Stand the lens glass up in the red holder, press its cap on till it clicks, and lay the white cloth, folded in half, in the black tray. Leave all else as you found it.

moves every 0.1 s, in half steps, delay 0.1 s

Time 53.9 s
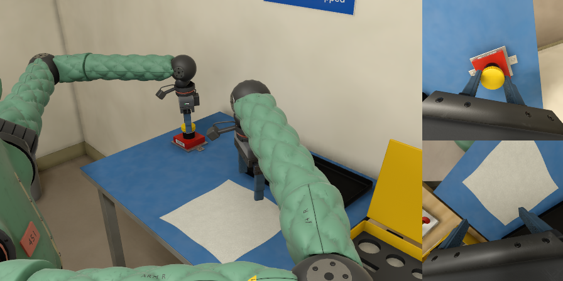C528 R520645467500600500476500597110e533604342 L474667589501600500486500599048e349616612

R500498497500500500460
R497498497500500500460
R497498497500500500460
R497498497500500500476
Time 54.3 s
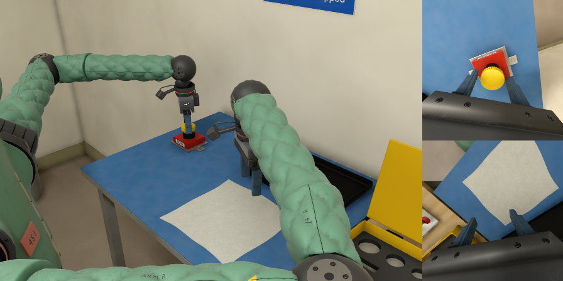C528 R520645467500600500476500597070e533604342 L474668589501600500486500599062e349616612

hold
hold
hold
R500500497501502498500 L497486497
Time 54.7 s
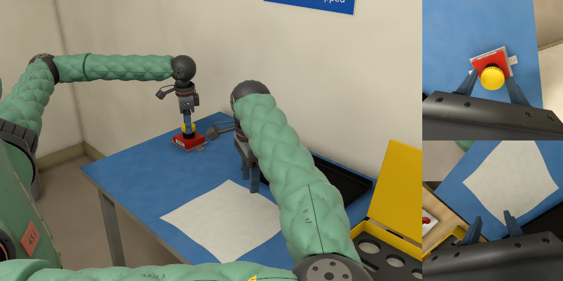C528 R520645467500600499476500597048e533604342 L474667589501600500486500599062e349616612

R501504496501506498500 L497468497
R504508493500512500500 L501456480
R505514491500520500500 L505452451500502500500
R506520490500526500500 L510464421500508500500
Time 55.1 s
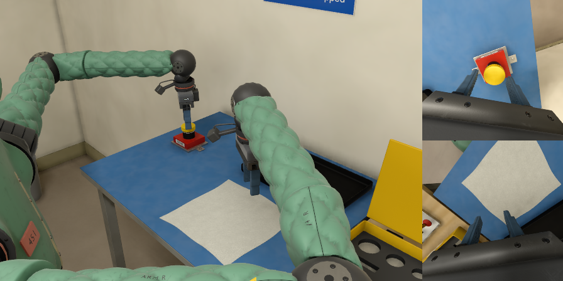C528 R521647466500600499482501598048e533604341 L475662587501600500486500599062e350615612

R506524490502530501500 L512482400500518500500
R509528489502530501500 L513496390499526502500
R510532488500530500500 L513500390499528502500e565426495
R509536489498530499500 L513500390500530500500e569430493
